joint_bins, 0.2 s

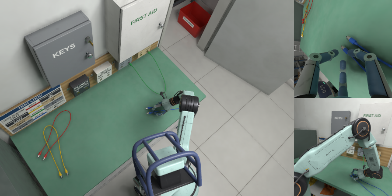R joints 47 39 105 -125 -68 -154, 382 -194 46, 31 68 -66, -27 -61 -75, 29, tips 0 -22 147, 20 12 146, -19 11 147. Torso joints 264. Base. Camera -25 466 1677, 28 -37 -89, -61 -78 13

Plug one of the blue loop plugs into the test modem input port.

121 133 126 128 130 126 52 128 128 128 128 128 128 128 128 128 128 128 128 128
